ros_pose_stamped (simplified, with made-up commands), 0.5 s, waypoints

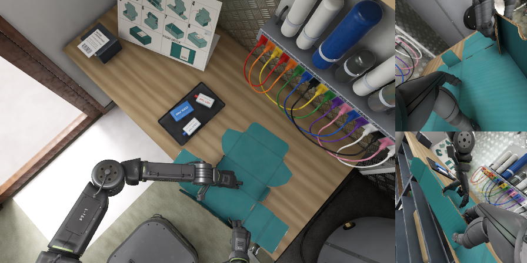R 488 -78 42, 20 13 -97, 80 55 24, 13, tips 14 28 104, 20 58 105, 5 50 104, -8 34 49, -18 34 44. L 588 55 12, 1 -1 -100, -58 81 -2, 81, tips 14 10 103, 20 -90 104, 4 -96 104, -8 -34 55, -18 -33 51. Base. Camera 492 118 1059, 16 15 -98, 70 -72 0
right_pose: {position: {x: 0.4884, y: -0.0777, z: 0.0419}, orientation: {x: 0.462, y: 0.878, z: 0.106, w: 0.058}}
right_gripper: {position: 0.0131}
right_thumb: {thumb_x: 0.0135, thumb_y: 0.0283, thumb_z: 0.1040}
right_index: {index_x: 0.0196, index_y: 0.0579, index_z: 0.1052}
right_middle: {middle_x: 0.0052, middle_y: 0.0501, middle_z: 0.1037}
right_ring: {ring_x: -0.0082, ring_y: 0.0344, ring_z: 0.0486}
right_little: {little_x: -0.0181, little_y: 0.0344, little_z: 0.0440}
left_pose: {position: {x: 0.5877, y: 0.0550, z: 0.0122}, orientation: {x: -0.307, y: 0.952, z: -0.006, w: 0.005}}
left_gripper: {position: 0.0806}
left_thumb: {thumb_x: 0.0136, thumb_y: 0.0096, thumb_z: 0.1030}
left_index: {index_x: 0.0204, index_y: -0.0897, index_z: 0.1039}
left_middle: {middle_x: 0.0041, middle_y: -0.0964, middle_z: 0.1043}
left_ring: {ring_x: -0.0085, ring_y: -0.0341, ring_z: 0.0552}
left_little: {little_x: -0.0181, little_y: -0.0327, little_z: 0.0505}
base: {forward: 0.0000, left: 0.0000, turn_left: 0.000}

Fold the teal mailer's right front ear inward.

right_pose: {position: {x: 0.4924, y: -0.0774, z: 0.0440}, orientation: {x: 0.462, y: 0.878, z: 0.106, w: 0.058}}
right_gripper: {position: 0.0000}
right_thumb: {thumb_x: 0.0137, thumb_y: 0.0425, thumb_z: 0.0986}
right_index: {index_x: 0.0187, index_y: 0.0529, index_z: 0.1038}
right_middle: {middle_x: 0.0052, middle_y: 0.0467, middle_z: 0.1028}
right_ring: {ring_x: -0.0082, ring_y: 0.0361, ring_z: 0.0471}
right_little: {little_x: -0.0178, little_y: 0.0344, little_z: 0.0438}
left_pose: {position: {x: 0.5873, y: 0.0552, z: 0.0034}, orientation: {x: -0.306, y: 0.952, z: 0.001, w: 0.001}}
left_gripper: {position: 0.0751}
left_thumb: {thumb_x: 0.0133, thumb_y: 0.0060, thumb_z: 0.1036}
left_index: {index_x: 0.0204, index_y: -0.0896, index_z: 0.1039}
left_middle: {middle_x: 0.0052, middle_y: -0.0914, middle_z: 0.1051}
left_ring: {ring_x: -0.0085, ring_y: -0.0341, ring_z: 0.0551}
left_little: {little_x: -0.0179, little_y: -0.0327, little_z: 0.0507}
base: {forward: -0.0001, left: -0.0001, turn_left: 0.000}
